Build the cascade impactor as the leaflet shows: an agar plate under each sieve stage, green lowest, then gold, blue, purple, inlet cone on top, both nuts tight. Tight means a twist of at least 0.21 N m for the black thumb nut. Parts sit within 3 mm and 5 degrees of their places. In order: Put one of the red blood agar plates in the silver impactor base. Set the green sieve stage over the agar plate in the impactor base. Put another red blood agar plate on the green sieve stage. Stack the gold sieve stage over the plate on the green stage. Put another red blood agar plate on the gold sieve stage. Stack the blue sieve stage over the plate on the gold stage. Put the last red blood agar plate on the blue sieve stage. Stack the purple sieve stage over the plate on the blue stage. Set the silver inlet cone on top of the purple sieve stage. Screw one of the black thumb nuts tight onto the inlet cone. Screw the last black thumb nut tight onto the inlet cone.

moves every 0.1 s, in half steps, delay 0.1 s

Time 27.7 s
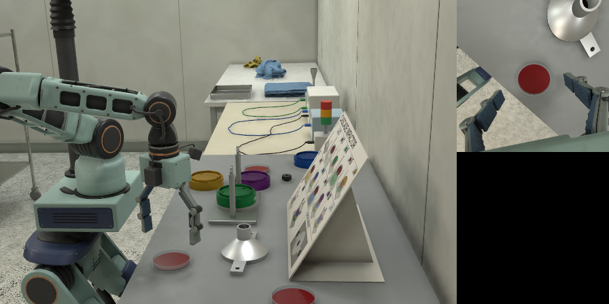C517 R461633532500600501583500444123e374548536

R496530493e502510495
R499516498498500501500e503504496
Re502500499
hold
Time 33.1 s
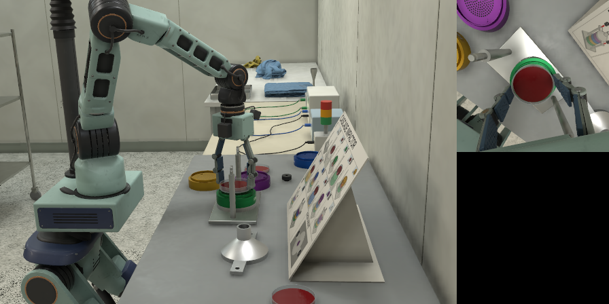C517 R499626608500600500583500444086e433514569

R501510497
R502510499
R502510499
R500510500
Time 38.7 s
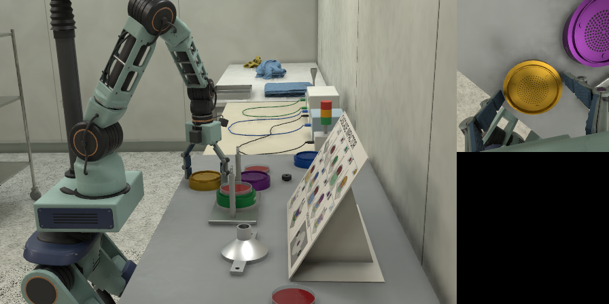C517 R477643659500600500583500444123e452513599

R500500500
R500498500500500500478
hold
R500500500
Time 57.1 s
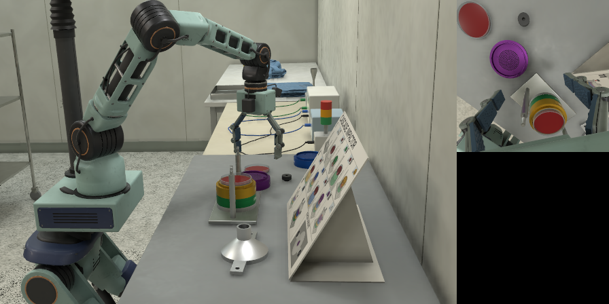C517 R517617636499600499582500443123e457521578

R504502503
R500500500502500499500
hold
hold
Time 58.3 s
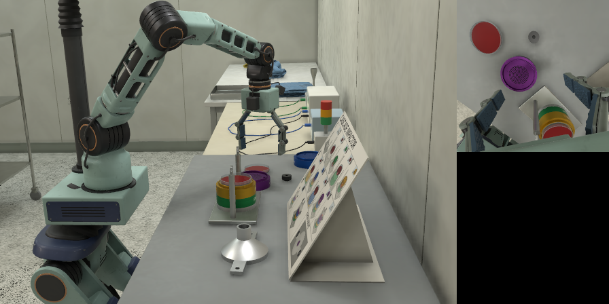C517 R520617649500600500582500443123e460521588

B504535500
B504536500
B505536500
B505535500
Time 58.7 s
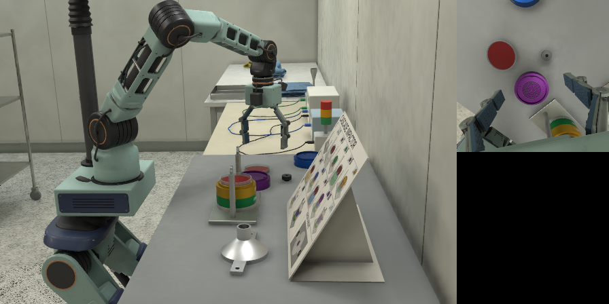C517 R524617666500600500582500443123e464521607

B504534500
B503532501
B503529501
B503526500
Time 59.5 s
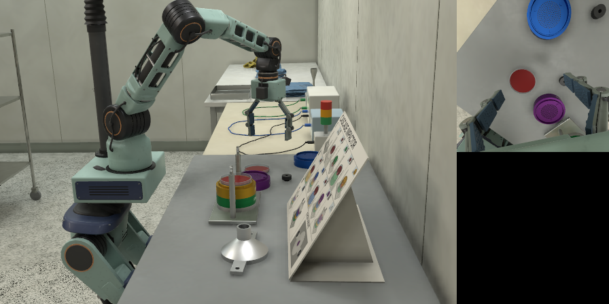C517 R529617688500600500582500443123e469521628

hold
hold
hold
hold
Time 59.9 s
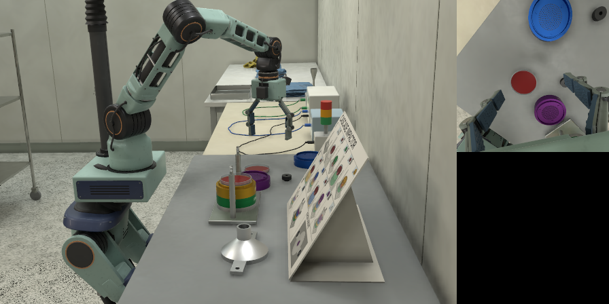C517 R529617688500600500582500443123e469521628

R514500506
R532500515
R555502523
R573504532
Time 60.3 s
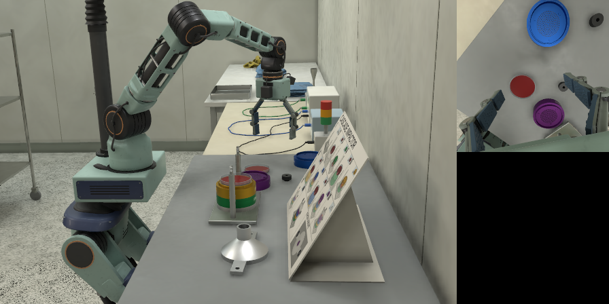C517 R536617691500600500582500443123e475525631

R589510537
R595520541e575562545
R586532537e567564542
R572542530501500497500
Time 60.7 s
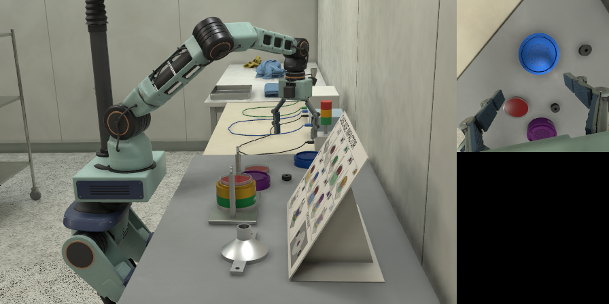C517 R553621698499600500582501443123e488534638

R552548523
R537548515
R520538508
R508526503
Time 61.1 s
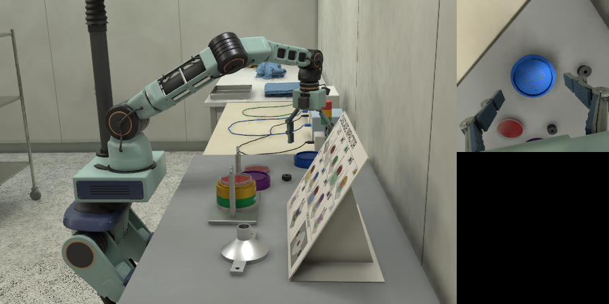C517 R564632703499600500582500443123e498546646

R500514500
hold
hold
hold
R501512502
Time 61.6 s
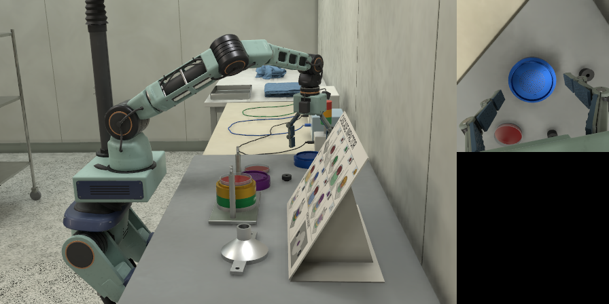C517 R564634703500600500582500443123e498546646

R501526502
R499536503
R499538503
R500532500
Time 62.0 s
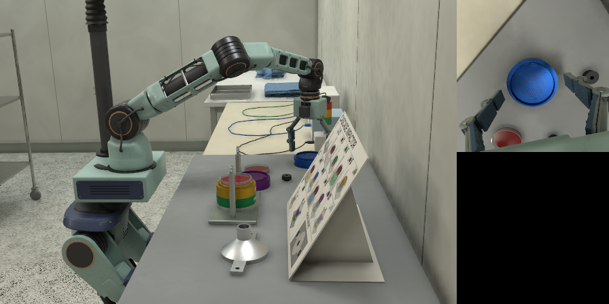C517 R564640703500600500582500443123e500549646

R502524499
R500510500502500499500
R500502500
hold
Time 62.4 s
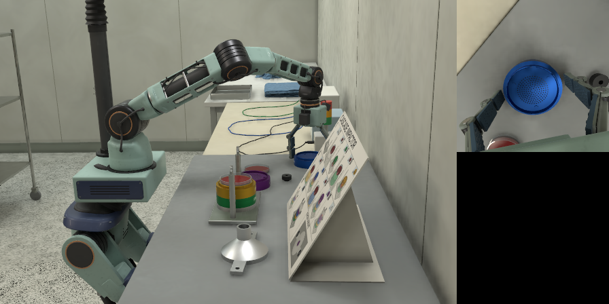C517 R564644703500600500582500443123e500550646

hold
R500500500500500500478
hold
hold
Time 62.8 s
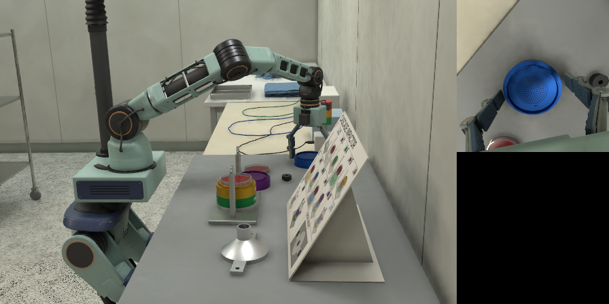C517 R564644703500600500582500443115e500550646

hold
hold
hold
R500500500500500500492
hold
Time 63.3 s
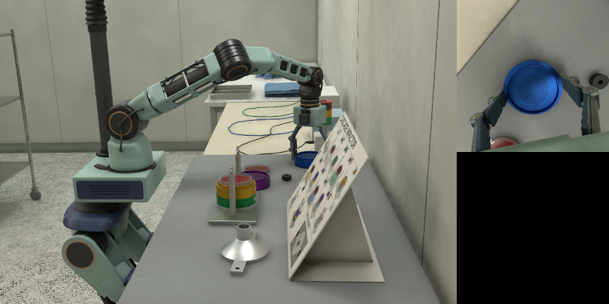C517 R564644703500600500582500443107e500550646

hold
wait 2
R499484498e497496495
R496466493e493488490
R489446479e481472481
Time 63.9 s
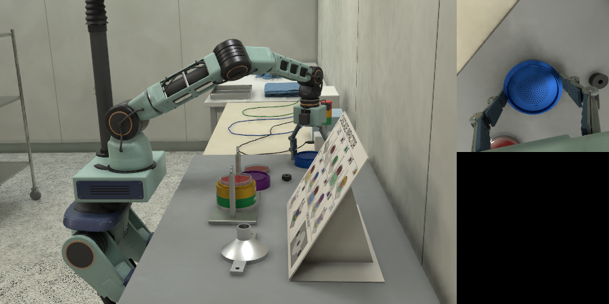C517 R564642703500600501582500443107e499549645

R480432461e468458469
R472428440e457450455
R465430423e449448445
R461438416498498501500e444452443
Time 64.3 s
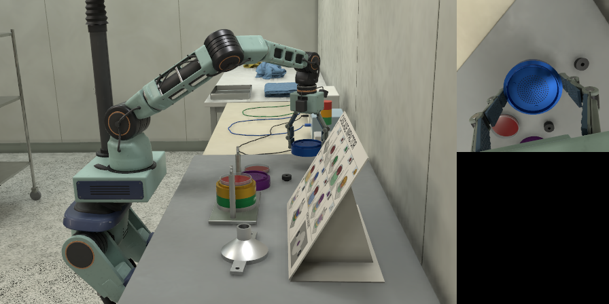C517 R559627693501600501582500443107e490538635

R459442411
R458448409
R456450406
R456454406499498503500e432468452
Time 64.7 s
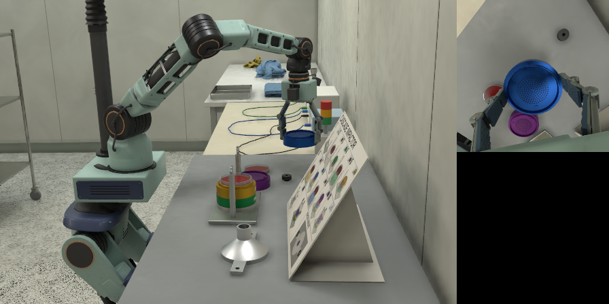C517 R550615673501600501583499444107e474528623

R454456407e431472454
R453464405e428474461
R449470405e426476466
R449474405499498503500e424480470
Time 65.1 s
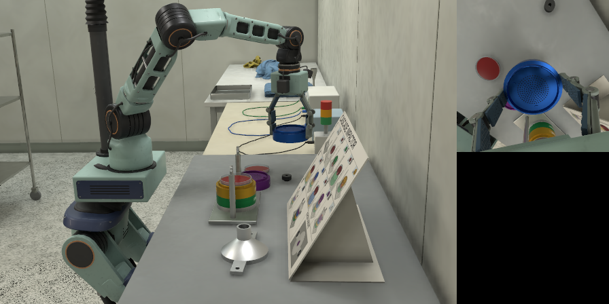C517 R541607655501600501583499445107e462523616

R445474402e423484472
R443478403e424488474
R441482407e425490478
R437490409e426494479
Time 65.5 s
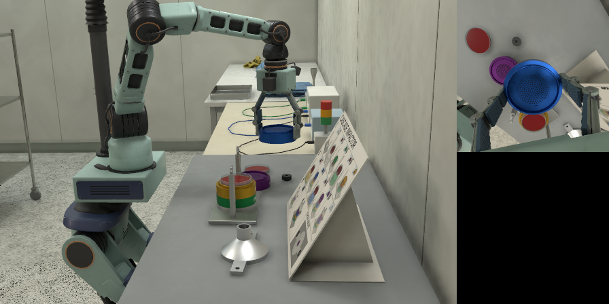C517 R529602634501600501584500446107e444519610

R434496410499498503500e426498479
R430506417e426502482
R428520429e428506483
R430538451e435508486
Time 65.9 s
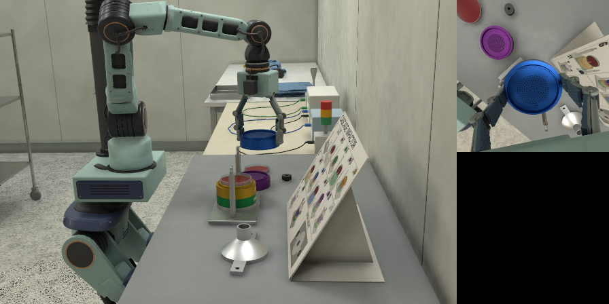C517 R512602613501600501584500446107e423519604

R438548471498500501500e448508491
R453552488
R470548498
R483538502
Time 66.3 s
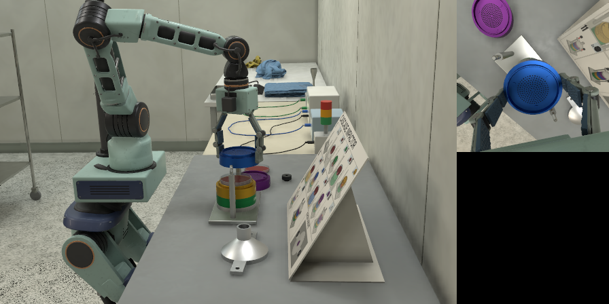C517 R500612608501600500584500446107e414521603

R492526502
hold
R500504500
hold
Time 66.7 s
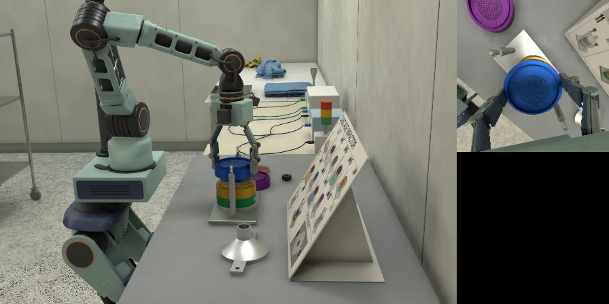C517 R499617608500600500584500447107e415521602

hold
hold
R500502500
R502508499
R503510501
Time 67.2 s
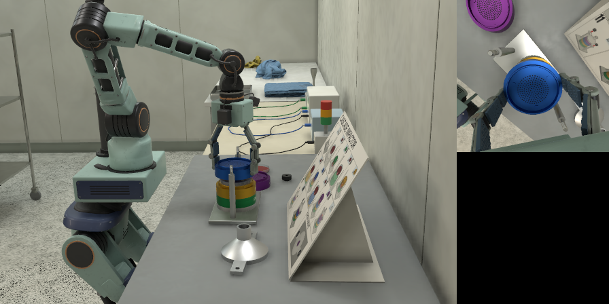C517 R499618608500600500584500446107e415521602

R500510500
R500508500
R500508500
R500510500
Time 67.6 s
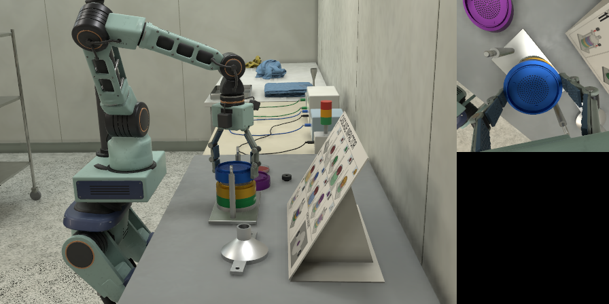C517 R499620608500600500584500446107e416522601

R500510500
R500510500
R500510500
R500510500
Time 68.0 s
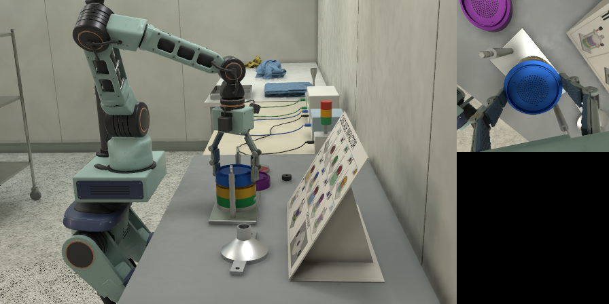C517 R499622608500600500584500446107e416522601

R500508500
R500504500
R500498500
hold
hold
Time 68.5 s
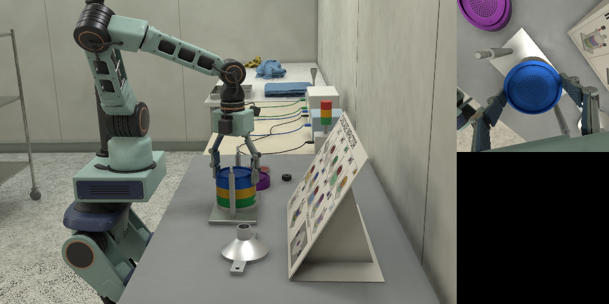C517 R499624608500600500584500446107e417522600

hold
hold
hold
R500500500500500500516
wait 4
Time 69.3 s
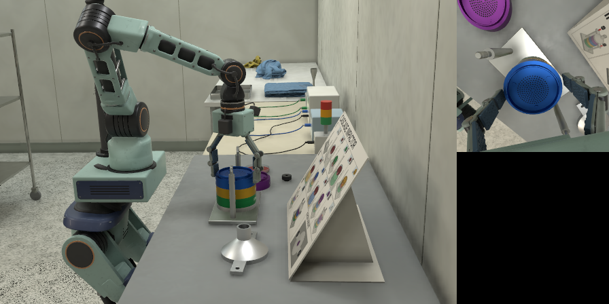C517 R499624608500600500584500446123e417522601

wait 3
R500496500
R500482504
R502466512
R507454530
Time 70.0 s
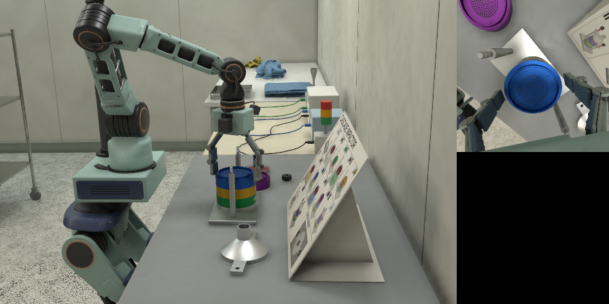C517 R499621609500600500584500446123e416521602

R513448552
R519450576
R521460593
R523474601
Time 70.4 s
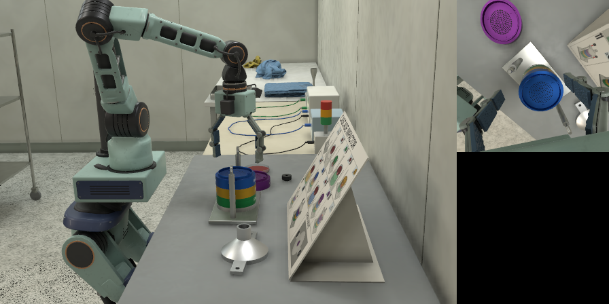C517 R502610622501600500584499446123e419516609

R524490603
R525504606
R525516606
R524522603
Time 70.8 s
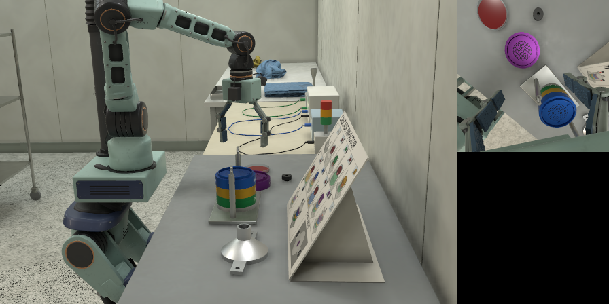C517 R508609644500600499584500446123e430511619

R524526603
R525532602e567500533
R524538598e572508526
R523546592e575514524
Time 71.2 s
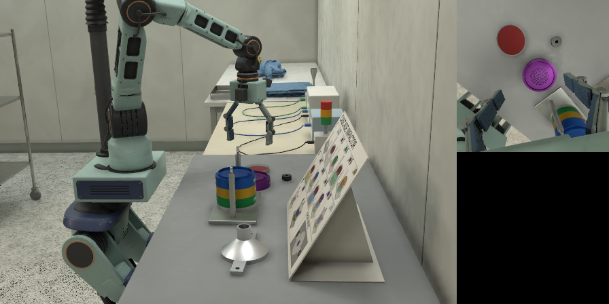C517 R512614664499600499584500446123e441510626

R522554583e576520521
R519560571e574524516
R515558555
R510552537
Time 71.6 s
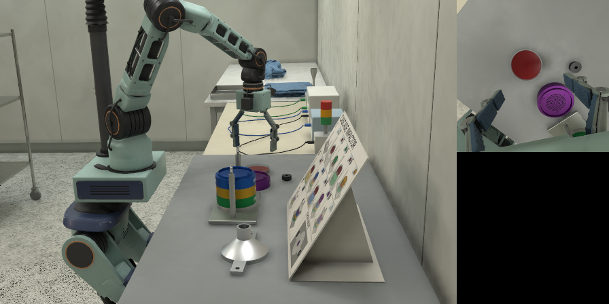C517 R517627684499600499584500446123e462515633

R507546523
R504536512
R500524504
R501512502
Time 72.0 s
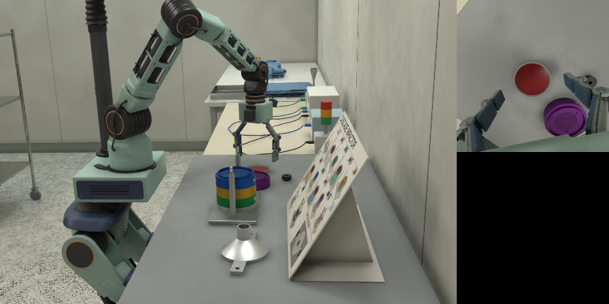C517 R518636688499600499584500446123e468519634

hold
hold
hold
R497510499502498499480
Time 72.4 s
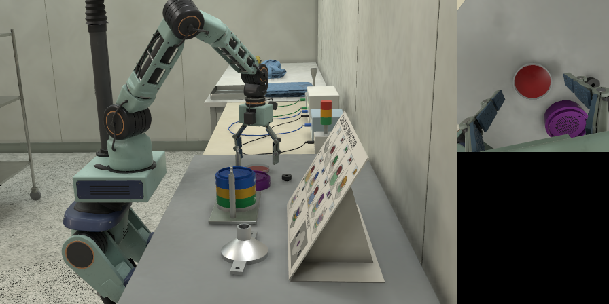C517 R518637688500600499584500446123e468519634

R497520499
R499522498500500500500
R500518500
hold
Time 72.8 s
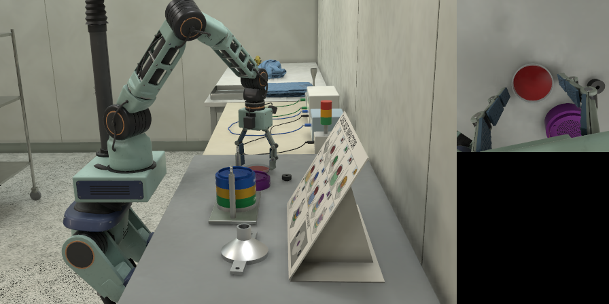C517 R518642688500600500585500447103e470520634

R500502500
hold
hold
R500500500500500500478
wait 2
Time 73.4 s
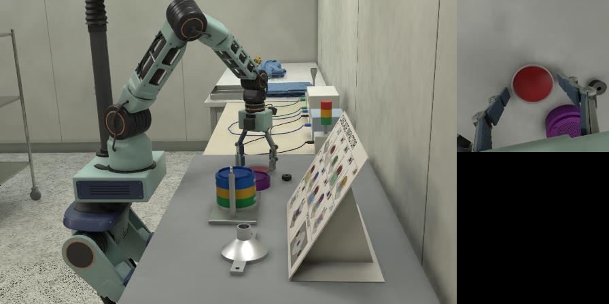C517 R518642688500600500585500447096e470520634

hold
hold
hold
R500500500500500500493
R500500500500500500504
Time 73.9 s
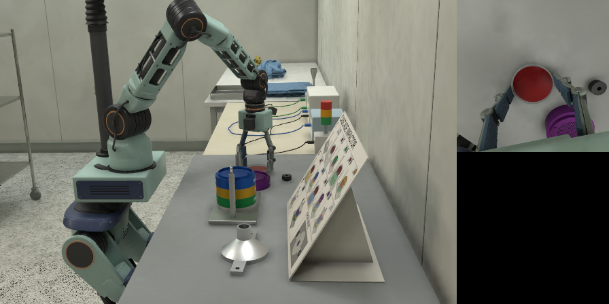C517 R518642688500600500585500447086e470520634

hold
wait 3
R499486498
R496468493
R491446482e457478486
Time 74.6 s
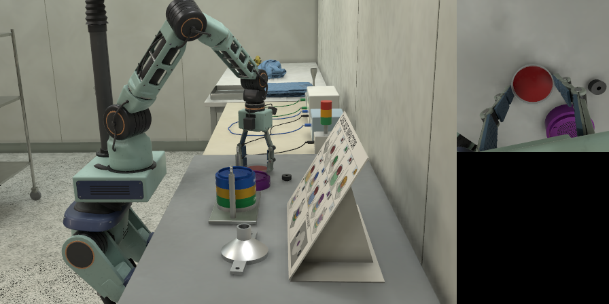C517 R517640688500600500585500447086e468519634

R486434469e441472481
R479424450e421466482
R472422438e408464487
R470426432e407470489
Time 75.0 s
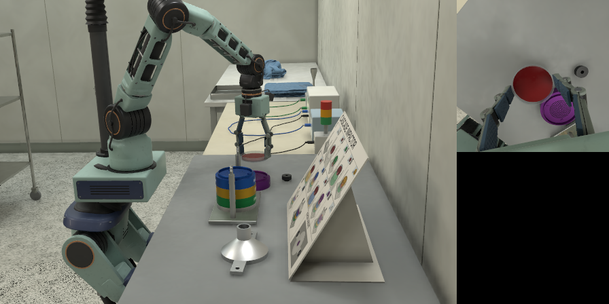C517 R514625680501600501585499447086e450511630

R470432428e416484476
R470434423e425498460
R469434417499500503500e429508449
R468440415
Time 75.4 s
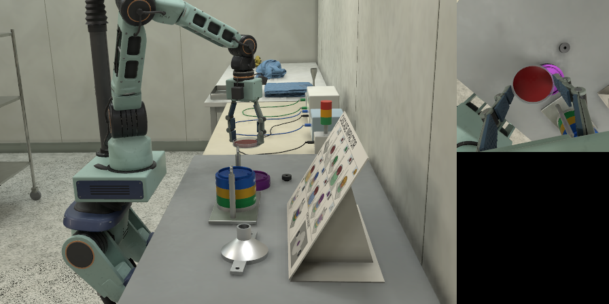C517 R508609664501600501585499447086e432510622

R470444412
R471448405
R474458401
R479472398
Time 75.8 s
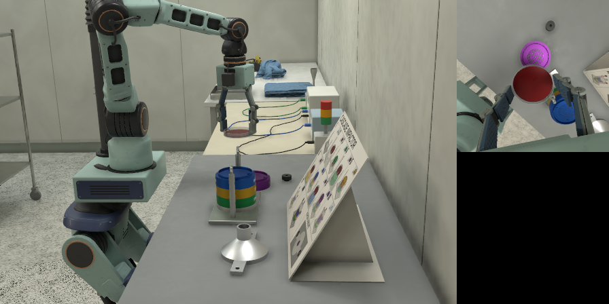C517 R501597644501600501585500447086e418516610

R481482393
R488502394e470522473
R494522397e481520476
R503544413e493522474
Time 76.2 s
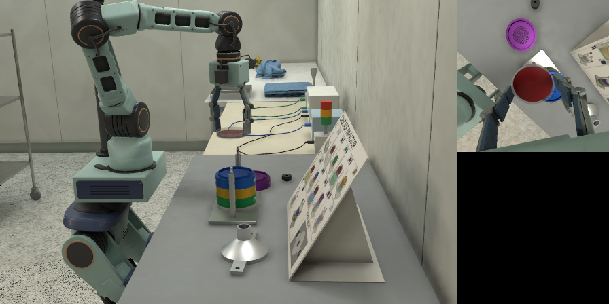C517 R498595624501600501585500447086e412520604

R506556434e503520476
R508558458e508516480
R506554477497500499500e510514484
R503542489
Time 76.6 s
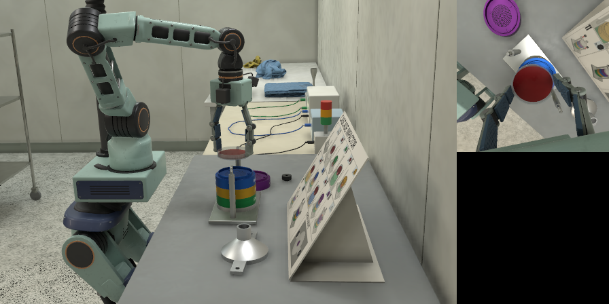C517 R498607609500600501585501447086e413525597

R500528496
R499514498
R500506500
hold
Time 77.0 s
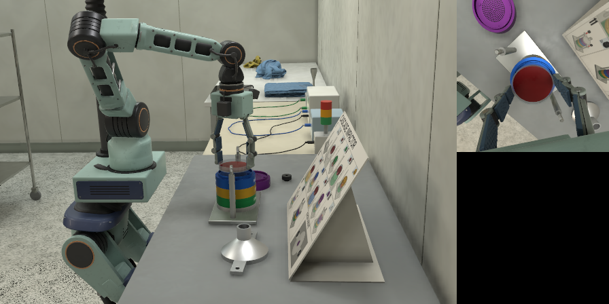C517 R499612608500600500585500447086e413526597

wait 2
R502502499
R502506499
R502510499
R500510500
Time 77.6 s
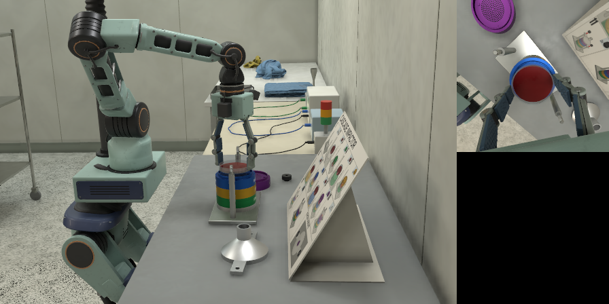C517 R499613608500600500585500447086e413526596

R500508500
R500508500
R500508500
R500508500
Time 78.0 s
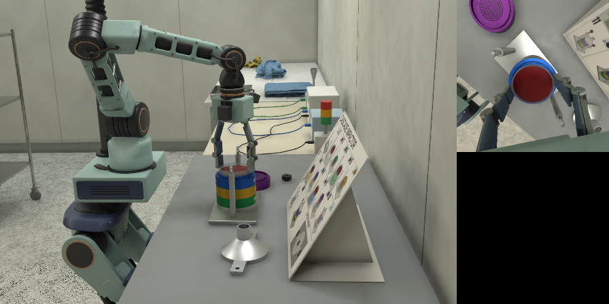C517 R499615608500600500585500447086e414527596

hold
R500500500
hold
hold
hold
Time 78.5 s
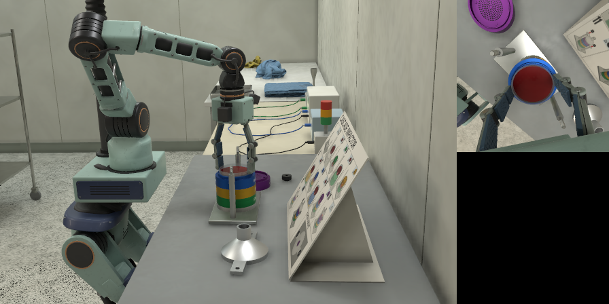C517 R499616608500600500585500447086e414527596

hold
hold
R500500500500500500537
hold
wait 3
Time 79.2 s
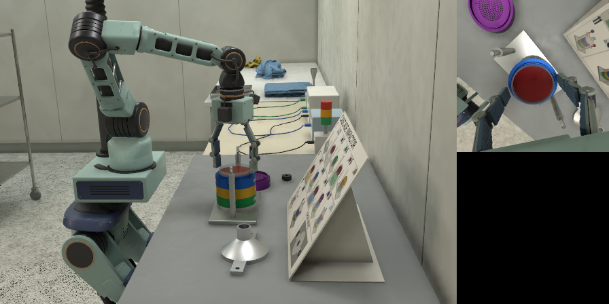C517 R499616608500600500585500447108e414527596

hold
hold
hold
R500494500
R500482504
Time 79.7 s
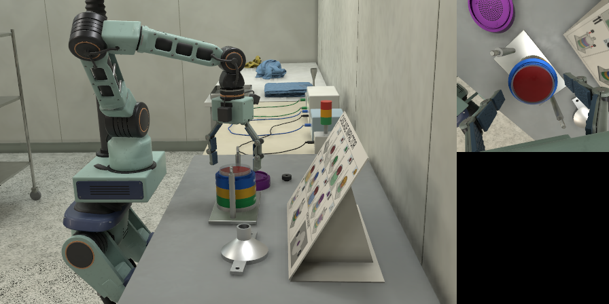C517 R499615608500600500585500447123e414526596

R504468516
R512458537
R519456560
R525472584
